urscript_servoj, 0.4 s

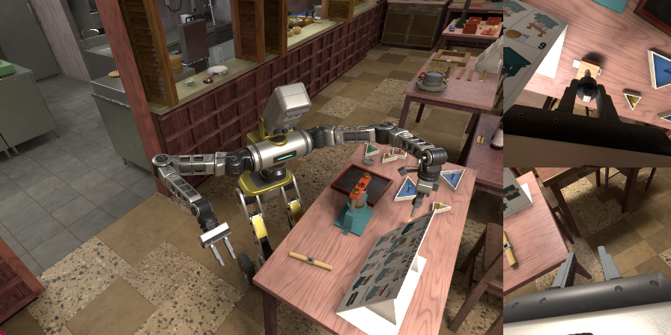R joints 71 113 -77 131 -101 33 17, 393 -402 114, 76 13 -64, 17 -99 0, 38. L joints 109 44 -96 63 -82 102 -127, 541 342 184, 1 0 -100, -56 83 -1, 31. Torso joints 299. Base. Camera 1043 -550 1009, -74 31 -60, 42 90 -6
servoj([1.2323, 1.9672, -1.3407, 2.2911, -1.7649, 0.5686, 0.3029]) # right
rq_move(167) # right
servoj([1.9028, 0.7659, -1.6714, 1.0941, -1.4232, 1.7833, -2.2103]) # left
rq_move(183) # left
set_torso([0.299])
set_base([0.000, 0.000, 0.0000])

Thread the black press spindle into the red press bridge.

servoj([1.2332, 1.9682, -1.3379, 2.2908, -1.7593, 0.5709, 0.2993]) # right
servoj([2.0321, 0.8190, -1.6723, 1.3307, -1.3224, 1.8645, -1.7188]) # left
rq_move(206) # left
set_torso([0.298])
set_base([0.000, 0.000, 0.0003])
